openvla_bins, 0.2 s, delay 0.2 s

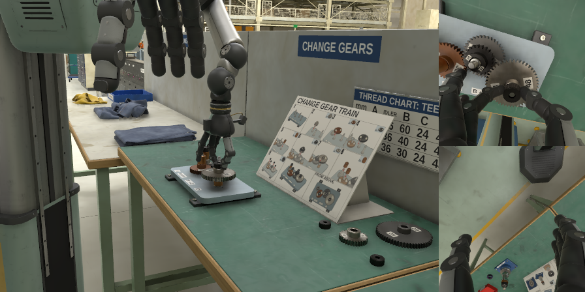R -66 -75 398, -2 97 25, 28 -23 93, 126, tips 0 -75 145, 23 74 147, 0 74 147, -23 74 147. L 1 48 1222, -1 97 25, 57 22 -79, 20, tips 0 20 144, 23 -77 146, 0 -17 146, -23 -78 145. Base. Camera 450, 2 -97 -25

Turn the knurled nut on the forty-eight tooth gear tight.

128 128 128 128 128 128 255 128 128 128 128 128 128 128 128 128 128 128 128 128 127 128 128 126 128 39 128 142 133 128 128 128 128 108 138 128 128 128 128 128 128
